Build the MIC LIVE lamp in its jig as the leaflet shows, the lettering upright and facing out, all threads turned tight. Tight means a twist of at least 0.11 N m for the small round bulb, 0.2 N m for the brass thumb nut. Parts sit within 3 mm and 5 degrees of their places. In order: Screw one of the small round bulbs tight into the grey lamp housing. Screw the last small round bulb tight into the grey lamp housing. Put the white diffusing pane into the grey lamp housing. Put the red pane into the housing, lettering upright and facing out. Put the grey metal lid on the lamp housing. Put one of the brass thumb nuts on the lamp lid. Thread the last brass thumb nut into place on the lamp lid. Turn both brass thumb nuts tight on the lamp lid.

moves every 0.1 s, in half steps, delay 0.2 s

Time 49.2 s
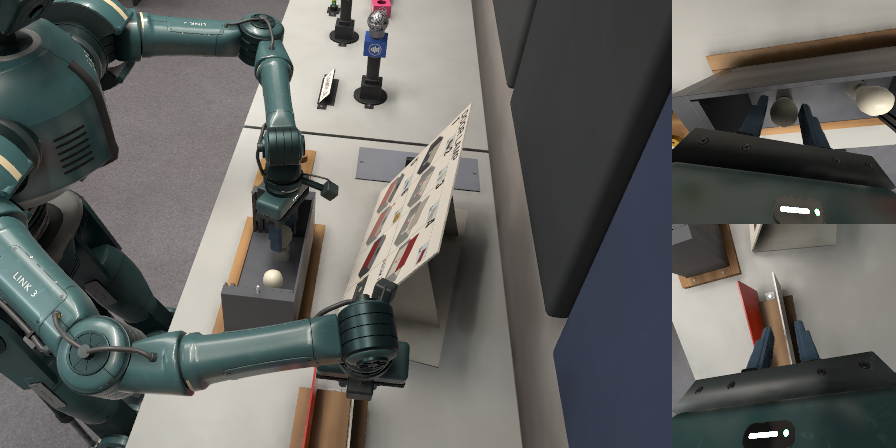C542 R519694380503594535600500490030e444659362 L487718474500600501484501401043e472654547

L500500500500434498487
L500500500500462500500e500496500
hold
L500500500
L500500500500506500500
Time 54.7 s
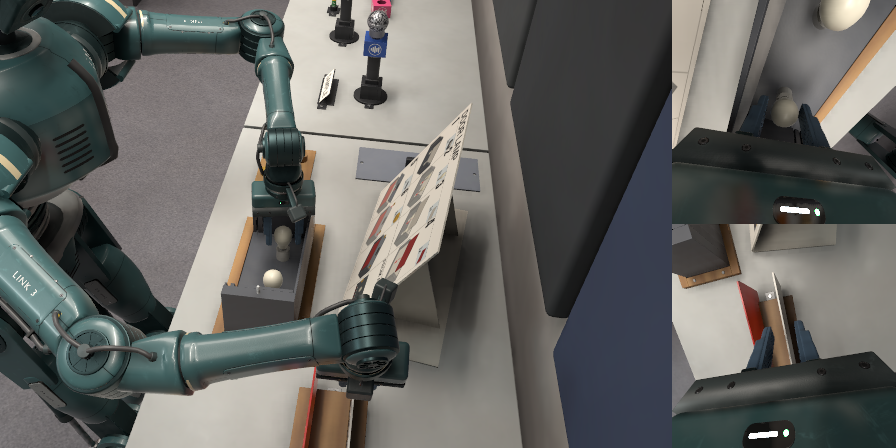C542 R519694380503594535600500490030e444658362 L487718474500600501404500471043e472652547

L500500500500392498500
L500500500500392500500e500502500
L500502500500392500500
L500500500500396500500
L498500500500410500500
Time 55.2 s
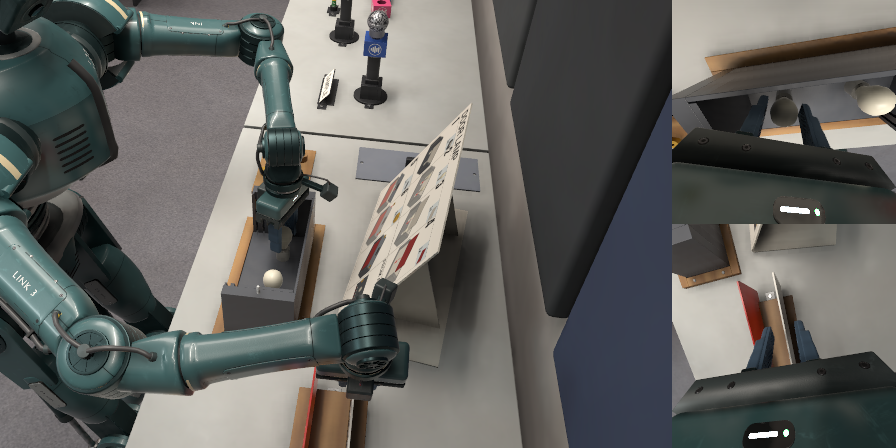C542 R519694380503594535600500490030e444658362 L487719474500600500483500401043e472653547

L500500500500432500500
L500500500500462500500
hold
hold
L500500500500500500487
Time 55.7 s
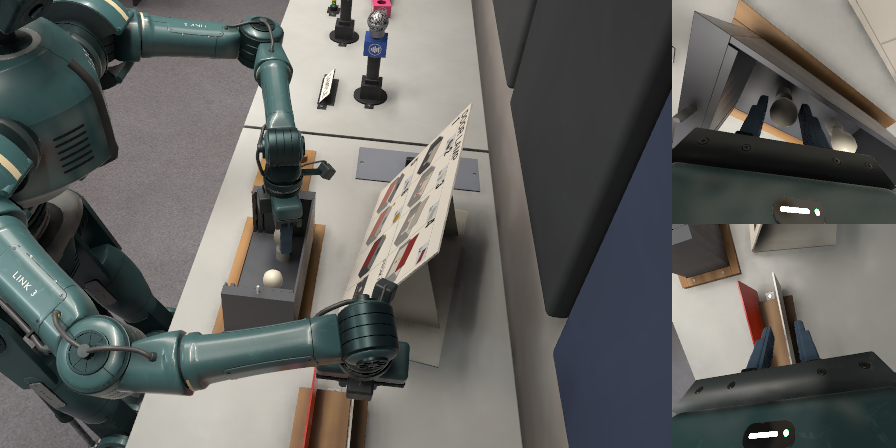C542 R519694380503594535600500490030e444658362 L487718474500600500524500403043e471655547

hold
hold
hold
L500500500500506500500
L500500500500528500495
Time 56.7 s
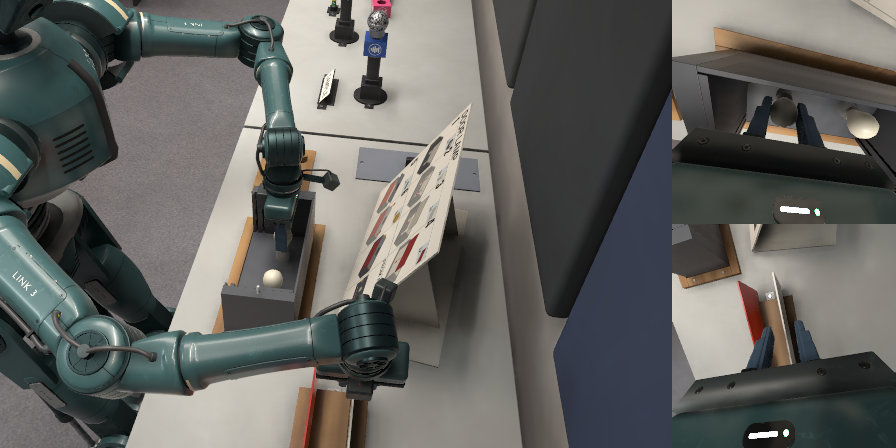C542 R518694380503594535600500490030e444658362 L487719474500600500469500405033e472654547

L500502500502608500500e502486500
L500502502500608500500
L500502502500608500500
L500502502500606500500
L500502502502608500500
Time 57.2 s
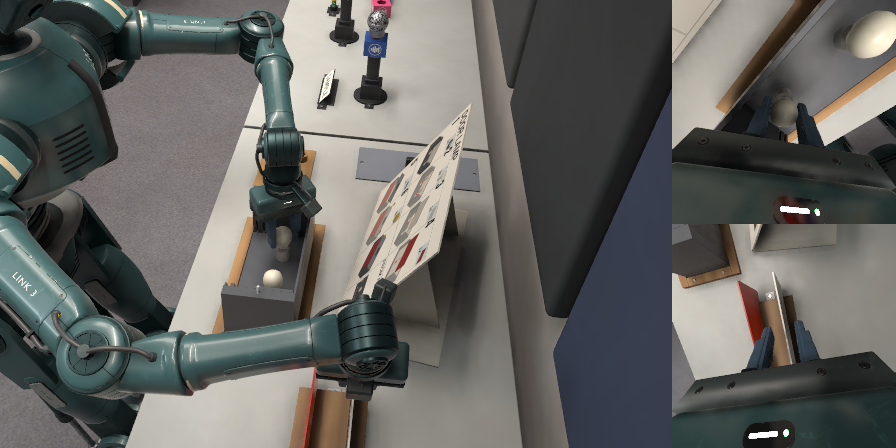C542 R518694380503594535600500490030e444658362 L487719474500600500403500476033e472651547

L500502502502608500500
L500502502500608502500
L500502502500608502500
L502502502500608500500
L502502502502608500500e502486498
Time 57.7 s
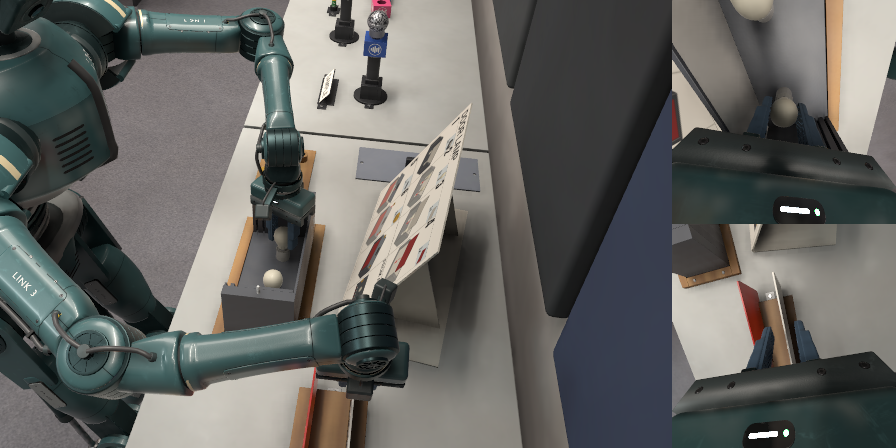C542 R518694380503594535600500490030e444658362 L487719474500600500428500569033e472650547

L502502502502608500500
L502502502502608500500
L502502500502608502500
L502500500502608502500
L502500500500608500500
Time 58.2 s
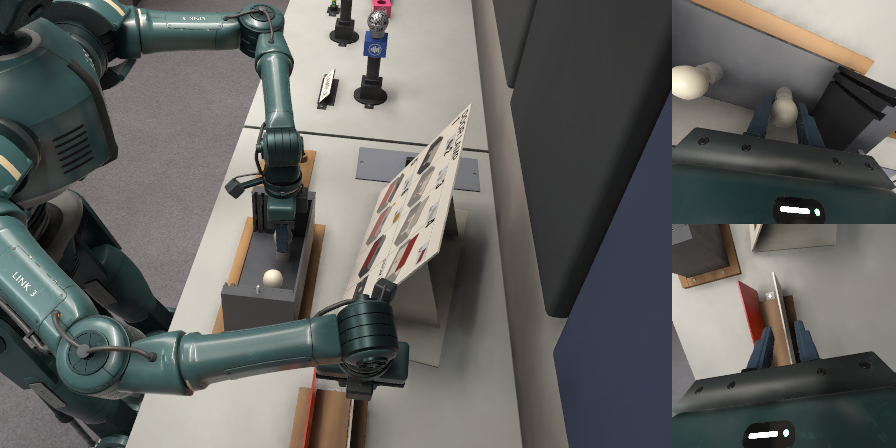C542 R518694380503594535600500490030e444658362 L487719474500600500520500598033e472648546

L502500500500606500500
L502500500500590500500
L502500500500566500500
L502500500500538498500
hold
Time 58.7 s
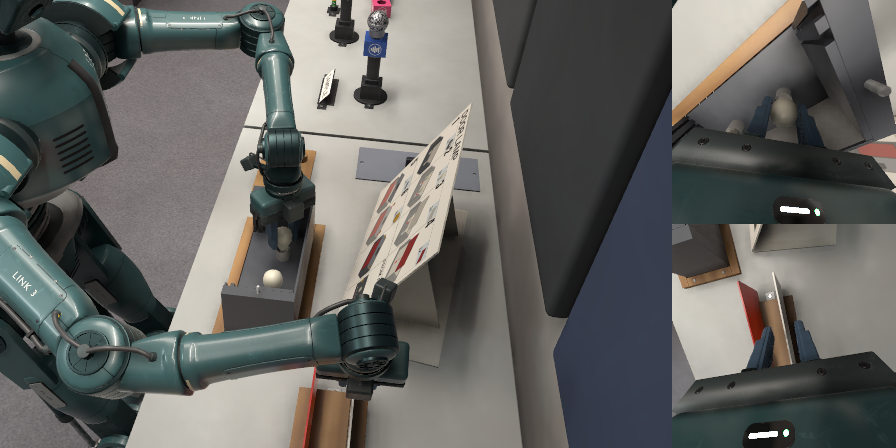C542 R518694380503594535600500490030e444658362 L487719474500600501587500549033e473647546

L502500500500502500500
hold
hold
L502500500500500500510
hold
hold
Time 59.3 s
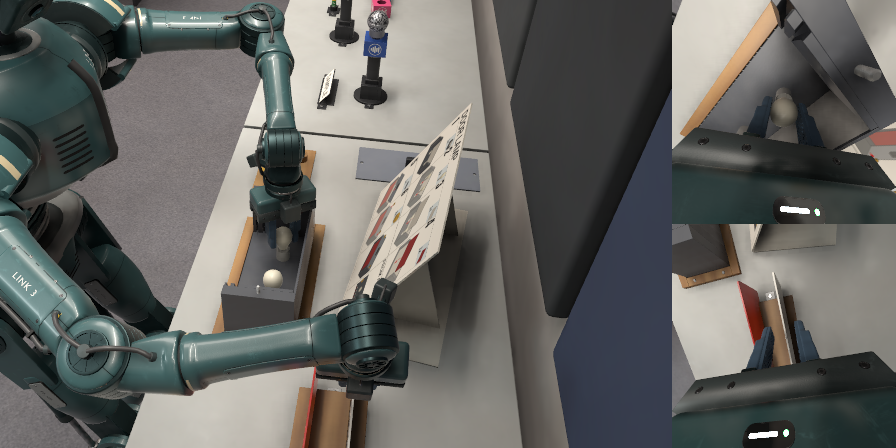C542 R518694380503594535600500490030e444658362 L487719474500600501590500544038e473647546

hold
L498500498500494500500
L498500498500472500500
L500500500500448500500
L500500500500422498500e500498500
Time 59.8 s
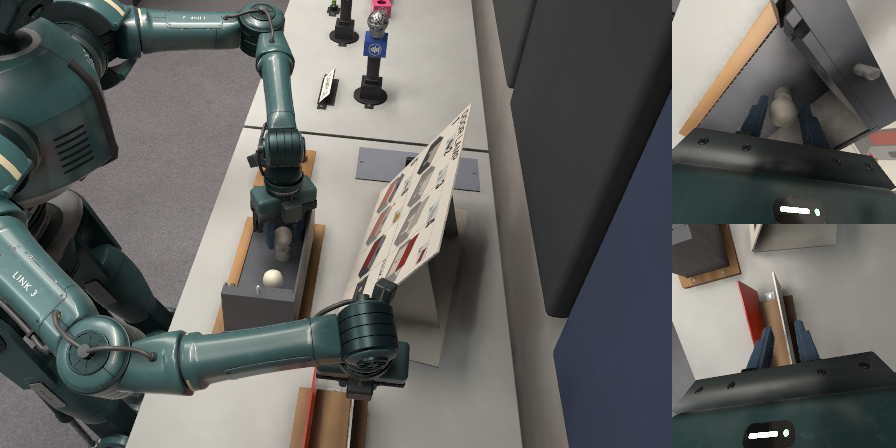C542 R519694380503594535600500490030e444658362 L487719474500600501586500551043e473648546

L500502500500402498500
L500500500500394500500
L500500500500394500500
L500500500500394500500
L498502500500394500500
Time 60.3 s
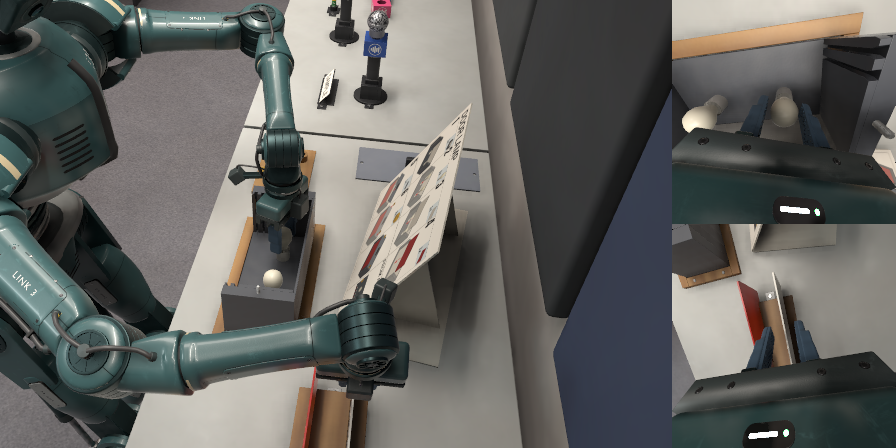C542 R519694380503594535600500490030e444658362 L487719474500600501516499599043e472648546

L500500502500392500500
L500500500500392500500e500502500
L500500500500394498500
L500500500500394498500
L500500500500392500500
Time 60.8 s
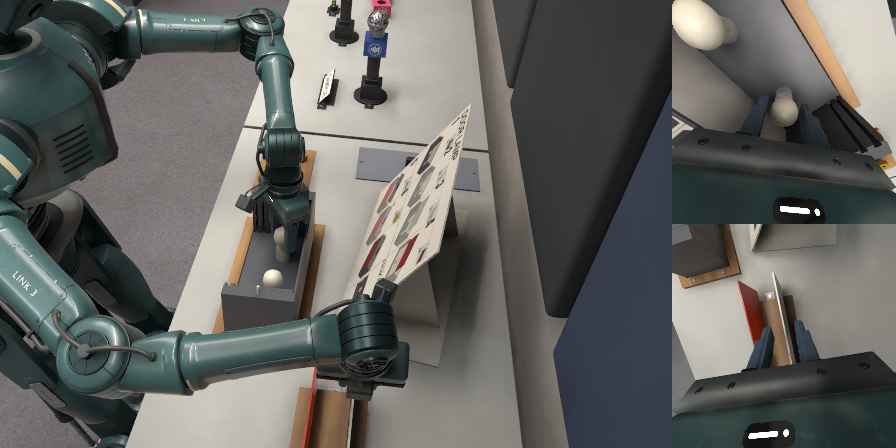C542 R519694380503594535600500490030e444658362 L487719474500600501433499574043e472650546

L500500500500392500500
L500500500500392500500
L500500500500392498500
L500500500500392498500e500500500
L500500500500394500500
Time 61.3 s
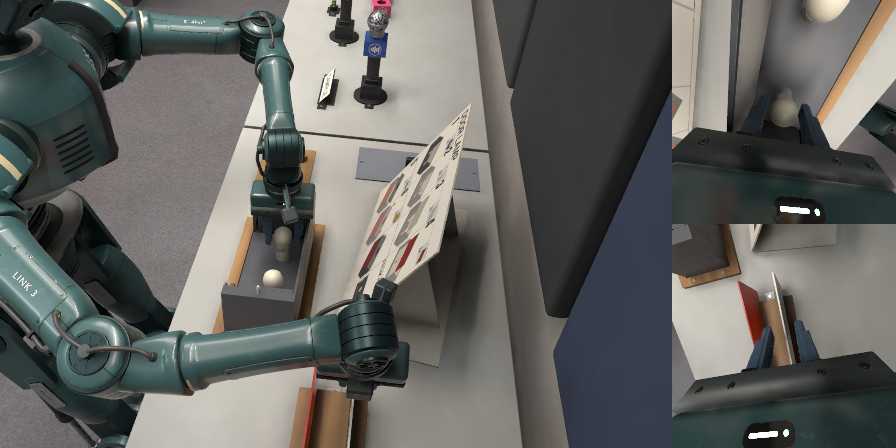C542 R519694380503594535600500490030e444658362 L487719474500600501403500474043e472652547

L500500500500394500500
L500500500500394500500
L500500500500392500500
L500500500500392500500
L500500500500394498500
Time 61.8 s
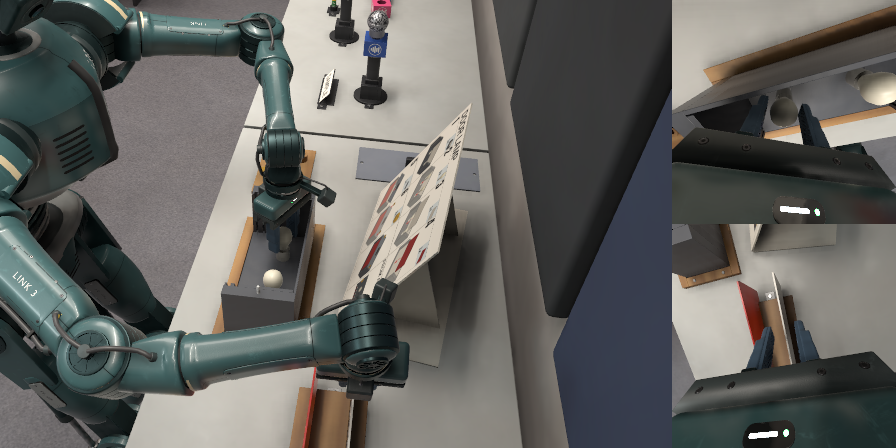C542 R519694380503594535600500490030e444658362 L487719474500600501469500405043e472654547

L500500500500396498500
L500500500500412500500
L500500500500434500500
L500500500500462500500
hold
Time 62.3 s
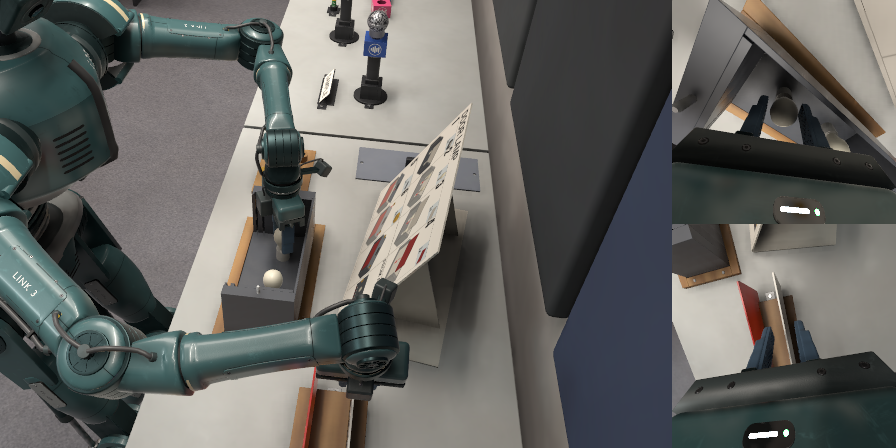C542 R519694380503594535600500490030e444658362 L487719474500600500547500412043e471656547

hold
L500500500500500500487
hold
hold
hold
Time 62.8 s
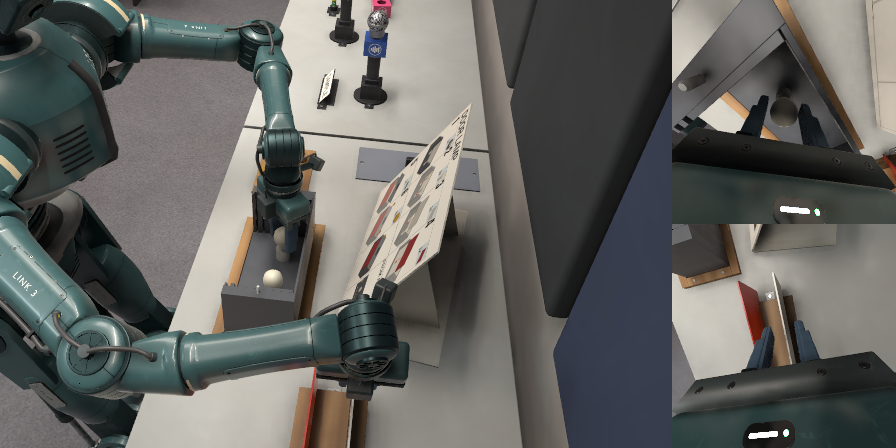C542 R519694380503594535600500490030e444658362 L487719474500600500557500418035e471656547

L500500500500506500500
L500500500500528500495
L500500500500554500500
L500500500500580500500e502486500
L500500500500598500500
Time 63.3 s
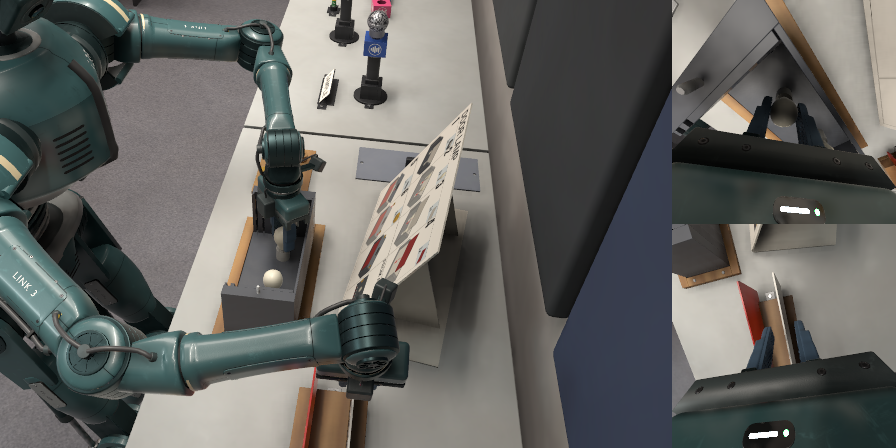C542 R519694380503594535600500490030e444658362 L487719474500600500538500408033e471656547

L500500500500606500500
L500500500500608500500
L500500500500608500500
L500500500500608500500
L500500500500608500500
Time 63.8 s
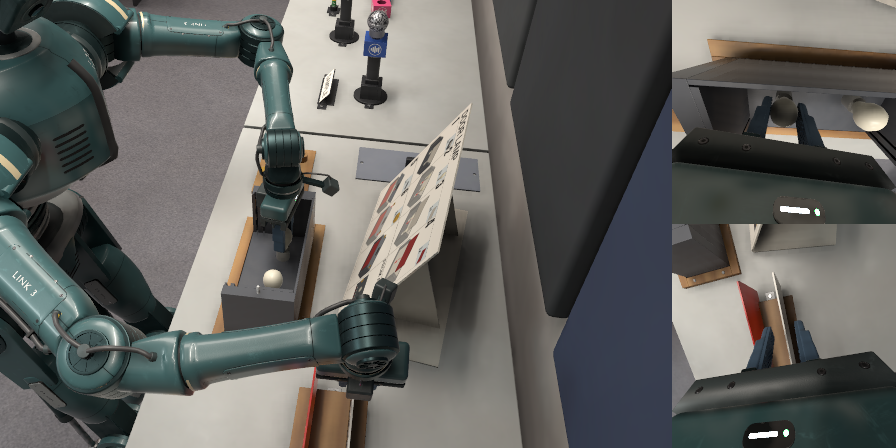C542 R519694380503594535600500490030e444658362 L487719474500600500455500411033e472653547

L500500500502608500500
L500500500502608500500
L500500500500608502500e502488498
L500500502500610500500
L500500500500608500500
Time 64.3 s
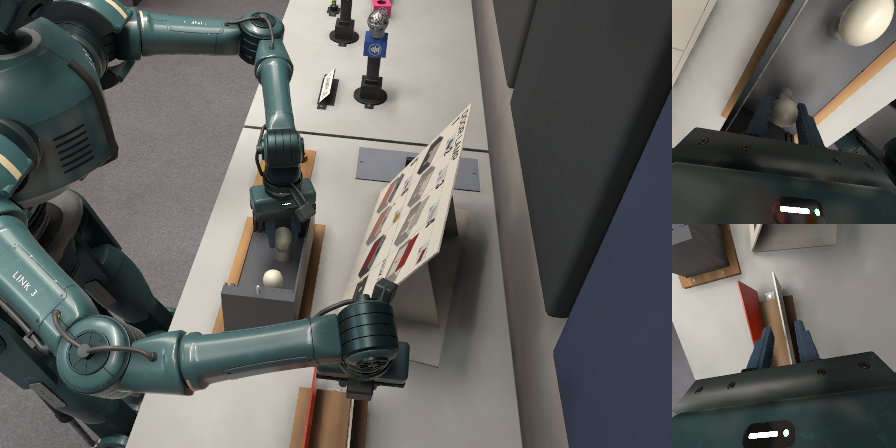C542 R519694380503594535600500490030e444658362 L487719474500600501400500490033e472651547

L500500500500608502500
L500500500500608500500
L500500500500608500500
L502500502502608502500
L502500500502608500500
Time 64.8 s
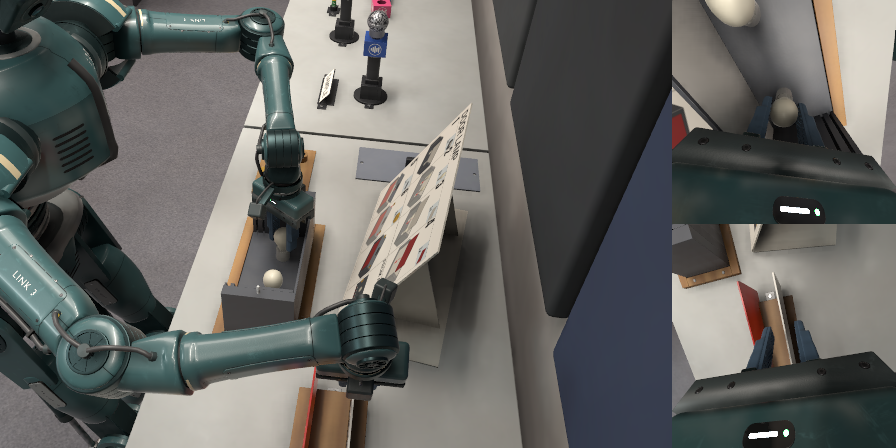C542 R519694380503594535600500490030e444658362 L487719474500600500447500585033e472650546

L502500500500608500500
L502500500500608500500e502488498
L502500500502604500500
L502500500502590500500
L502500500500568500500
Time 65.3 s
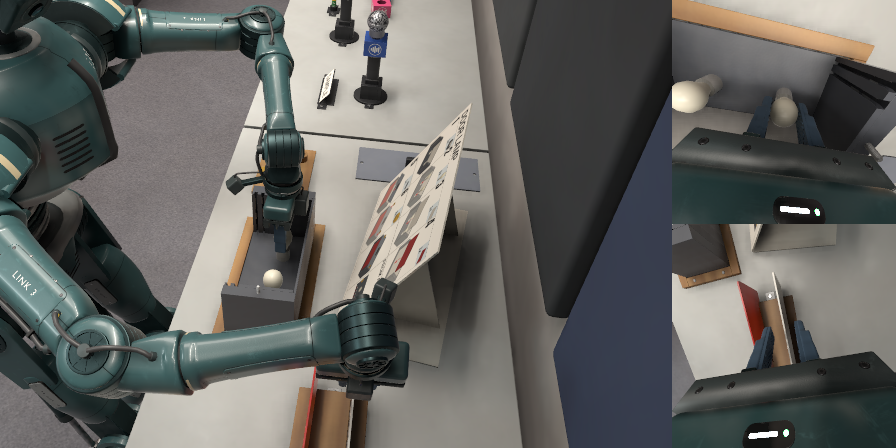C542 R518694380503594535600500490030e444658362 L487719474500600500534500594033e472648546

L502500500500538500500
L500500500500516500500
hold
L498500502
L498500502502502500515
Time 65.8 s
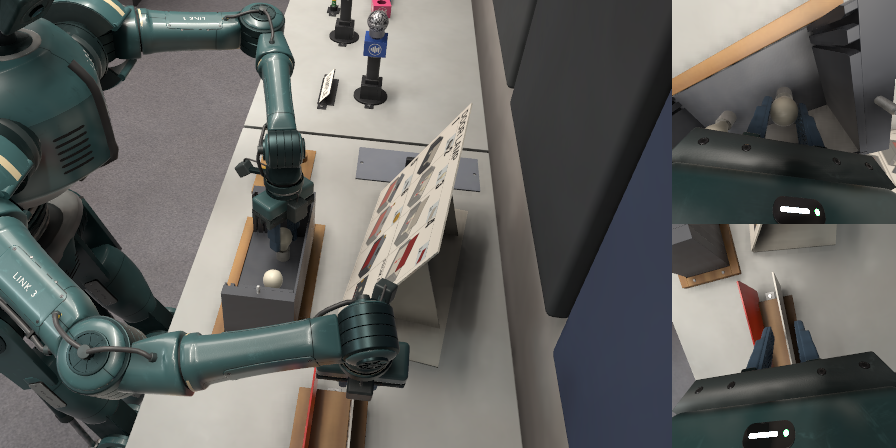C542 R519694380503594535600500490030e444658362 L487720474500600500569500573033e473648546

hold
hold
L500500500
hold
hold
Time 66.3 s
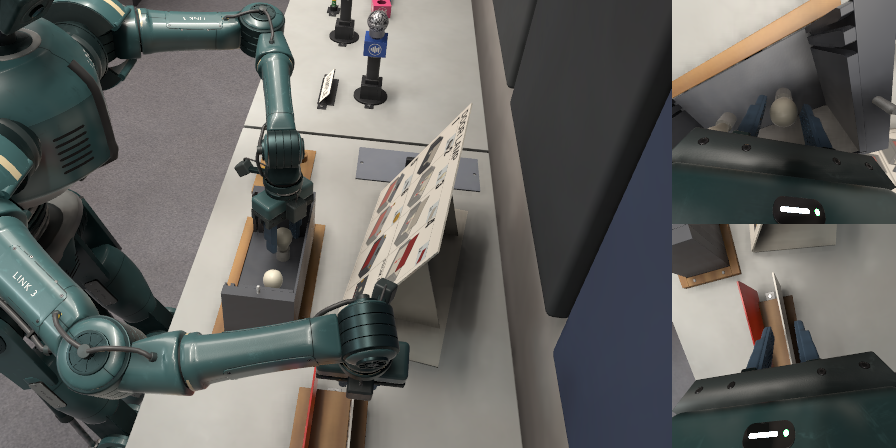C542 R519694380503594535600500490030e444658362 L487720474500600501569499572048e473647546

L500468500
L500432500
L502404502
L507396509500496500497
L519412524498482498500
L532436539498464496500
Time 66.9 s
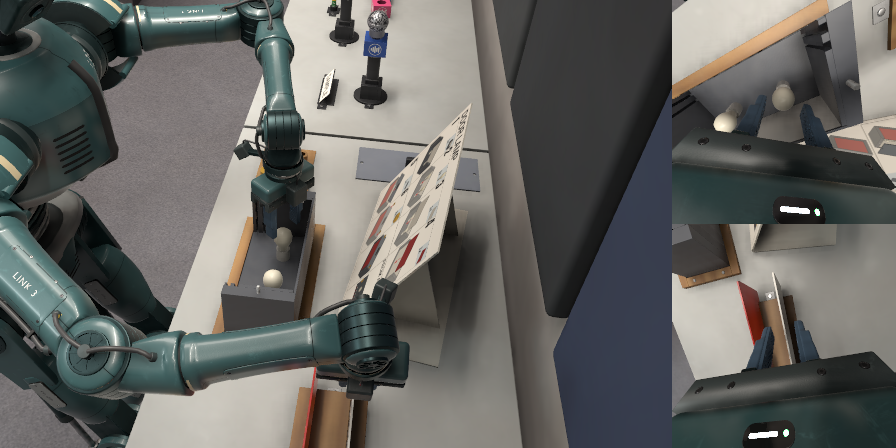C542 R518694380503594535600500490030e444658362 L488701475500600501568499573046e472639548

L542464550497440494500e484474538
L548480555497420492500
L549492559495410490500
L549498559493410491500
L549500559491410491500
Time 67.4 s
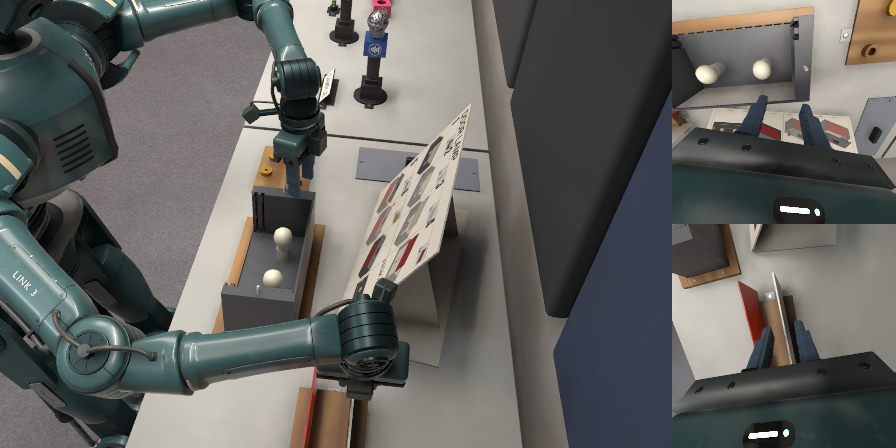C542 R518694380503594535600500490030e444658362 L498691487506600500525499597045e467633558

L550500557489408491500
L548502557487408491500
L549500559487410491500
L551500559485410492500e483498526
L550500557483410492500
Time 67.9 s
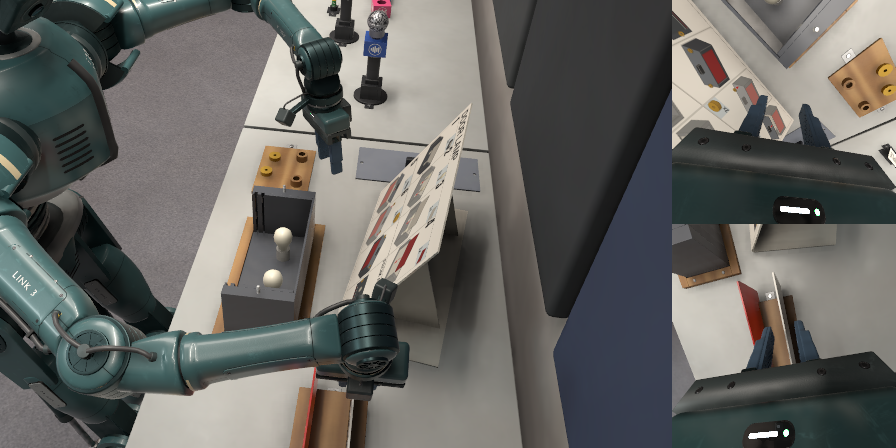C542 R519694380503594535600500490030e444658362 L511691503515599499443510582045e462635568

L548498557481412492500
L548498557479412490500
L551500559477410490500
L549500559475412493500
L549498559475412493500
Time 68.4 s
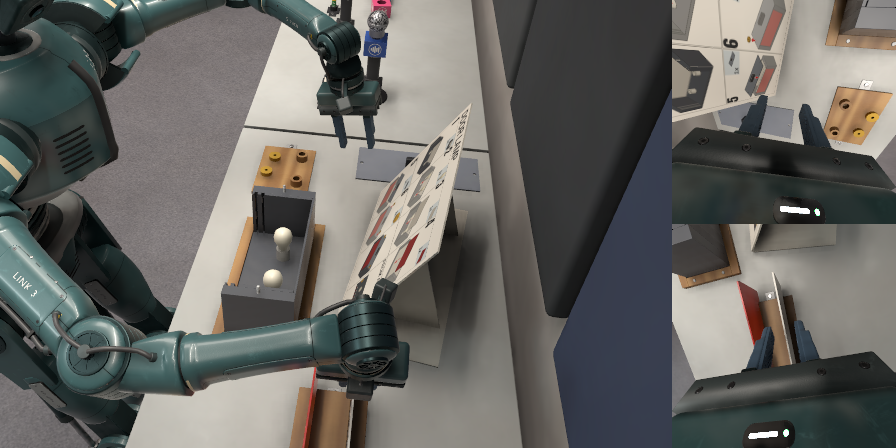C542 R519694380503594535600500490030e444658362 L524691519524597498404524510045e458636574

L549500559473412493500
L550502557471412491500
L548504557469414491500e497506506
L548508557467416494500e496504504
R500504500500500500492 L548512557467418494500
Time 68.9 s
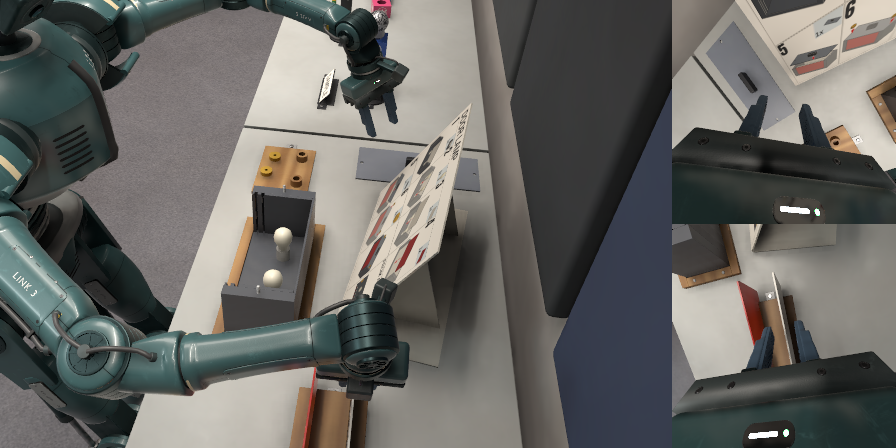C542 R519694380503594535600500490030e444658362 L537691535533594497431522431045e456639577

R496526496 L546522555471428493500
R493550493498502500500 L546534553477444494500
R493560493 L539558548486468498500
R498554496 L530576537
R500540498 L517576522
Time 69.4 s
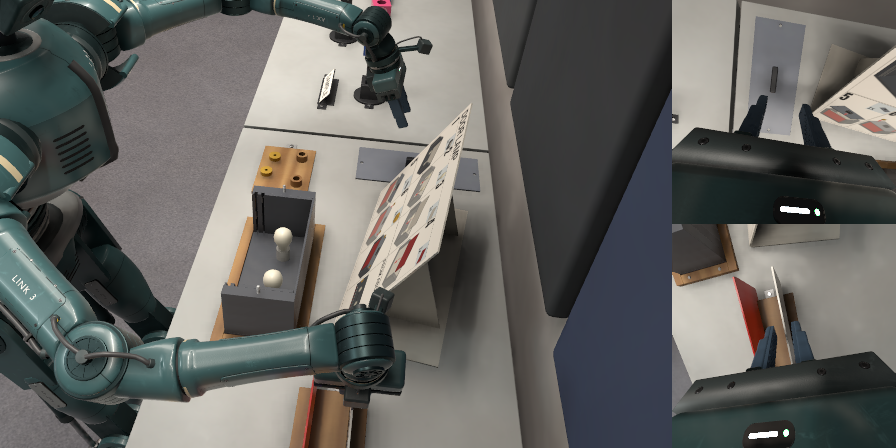C542 R517703379503594534599500490022e442662361 L551700551540592496490500401045e457644576

R500526500 L507560505
R498514500 L500532500
hold
hold
hold
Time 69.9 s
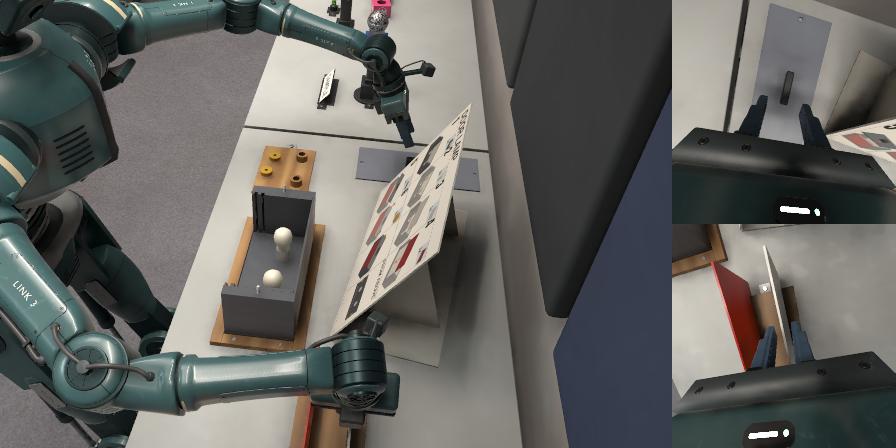C542 R517709379503594534599500489022e441665362 L553713554540591496490500401045e459650574

hold
hold
R500500500500500500478 L500500500
hold
hold
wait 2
